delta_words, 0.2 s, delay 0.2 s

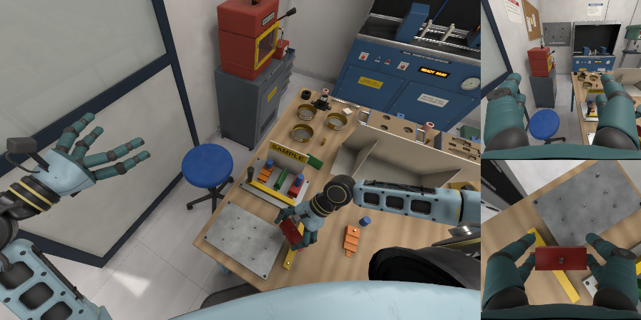R 155 650 189, -44 87 -22, -46 0 89, 72, tips 19 -44 131, 19 44 131, -19 45 131, -19 -45 131. L -250 298 272, 48 7 87, 88 2 -48, 112, tips 19 66 131, 19 -66 131, -19 -66 131, -19 66 131. Base. Camera 749, 0 81 59, 100 0 0

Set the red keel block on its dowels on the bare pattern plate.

R left 24 up 2 near 2 cw 21 open 1t500500500i500500500m500481499r500520499 L right 0 tipaway 0 B500500500
